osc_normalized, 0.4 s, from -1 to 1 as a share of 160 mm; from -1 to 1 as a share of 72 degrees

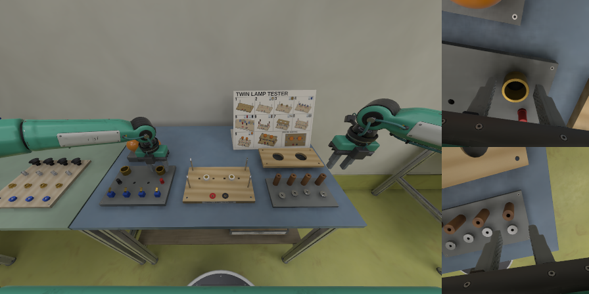R 491 -423 141, -1 0 -100, -6 -100 0, 38. L 555 270 45, 0 0 -100, 1 -100 0, 53. Base. Head 0 42. Camera 138 -1 552, 74 0 -67, 0 -100 0

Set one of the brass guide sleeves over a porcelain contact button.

[0.000, 0.000, 0.000, 0.000, 0.000, 0.000, 0.31, -0.003, 0.000, -0.023, 0.000, 0.000, 0.000, 0.03, 0.000, 0.000, 0.000, 0.000, 0.000]
